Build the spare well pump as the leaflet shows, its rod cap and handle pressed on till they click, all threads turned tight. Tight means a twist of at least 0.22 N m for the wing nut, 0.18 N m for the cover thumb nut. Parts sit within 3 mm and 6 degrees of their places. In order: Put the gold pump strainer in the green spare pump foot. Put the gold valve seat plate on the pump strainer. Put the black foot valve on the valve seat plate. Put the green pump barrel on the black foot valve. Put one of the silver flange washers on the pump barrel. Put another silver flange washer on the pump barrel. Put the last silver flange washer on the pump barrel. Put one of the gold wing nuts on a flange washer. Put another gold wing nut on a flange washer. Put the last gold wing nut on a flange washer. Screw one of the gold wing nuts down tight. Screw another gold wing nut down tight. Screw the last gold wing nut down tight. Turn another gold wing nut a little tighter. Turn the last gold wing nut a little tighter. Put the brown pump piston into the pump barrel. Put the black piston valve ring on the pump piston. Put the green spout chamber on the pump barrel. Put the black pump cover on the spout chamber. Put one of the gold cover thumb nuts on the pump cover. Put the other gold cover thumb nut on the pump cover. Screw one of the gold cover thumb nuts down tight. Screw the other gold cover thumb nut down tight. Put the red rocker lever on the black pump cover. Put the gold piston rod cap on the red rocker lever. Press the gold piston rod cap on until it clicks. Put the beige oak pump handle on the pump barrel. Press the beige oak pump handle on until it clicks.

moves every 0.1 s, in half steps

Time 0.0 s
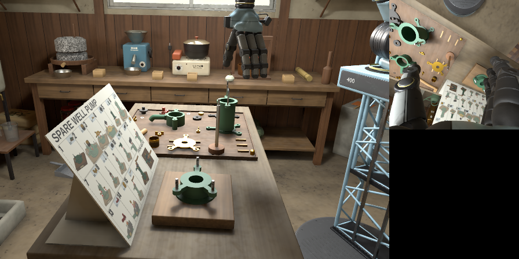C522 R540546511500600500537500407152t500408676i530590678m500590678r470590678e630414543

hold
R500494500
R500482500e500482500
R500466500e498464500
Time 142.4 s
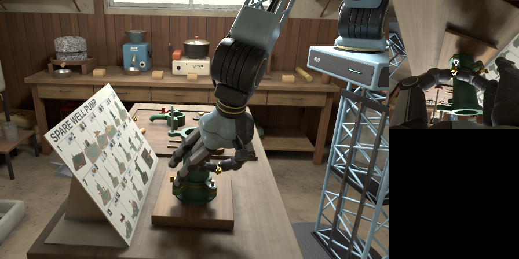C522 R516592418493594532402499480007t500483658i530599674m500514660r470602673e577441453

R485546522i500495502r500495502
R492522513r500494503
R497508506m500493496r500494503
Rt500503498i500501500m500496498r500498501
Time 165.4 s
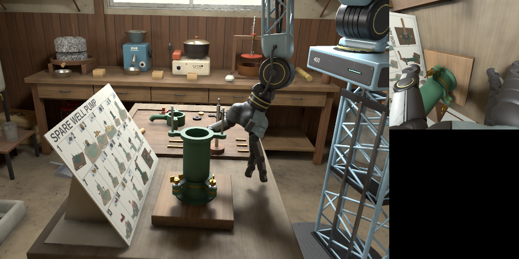C522 R524602458455589504589545492152t500407676i530625657m500591678r470625657e559430487

hold
hold
R500510496
R501518492
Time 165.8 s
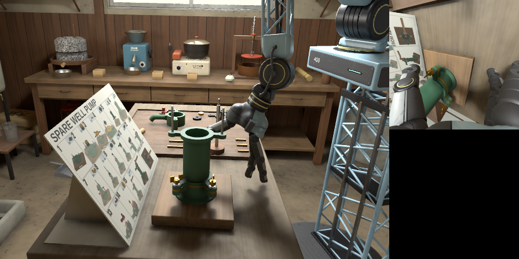C522 R524603457455589504589545492152t500407676i530625657m500591678r470625657e558431487

R501518494
R502512498
R516506504
R528502505
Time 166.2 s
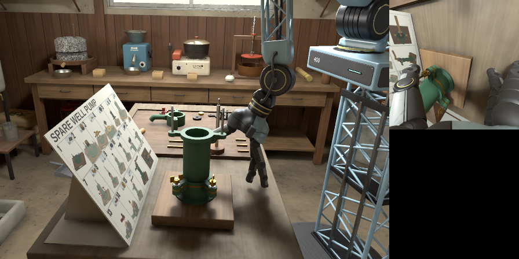C522 R525606457455589504589545492152t500407676i530625657m500591678r470625657e556434486

R532500498
R531500490
R525500479
R516500470t500502501
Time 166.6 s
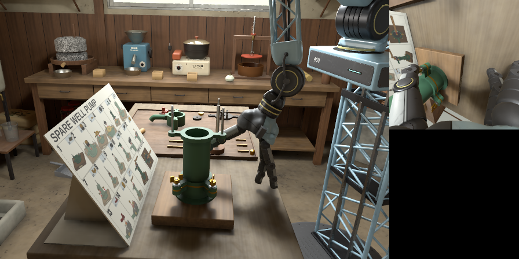C522 R531606455455589504589545492152t500405675i530625657m500591678r470625657e558434483

R504500464t500503502
R494500465
R483502472
R472502479t500503501
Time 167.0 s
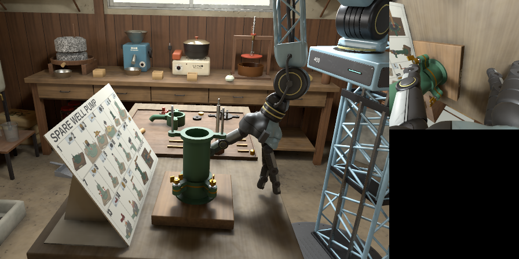C522 R531606448455589504589546492152t500408676i530625657m500591678r470625657e559435479

R467500490
R464500502t500501500
R466502514
R473502525t500499499
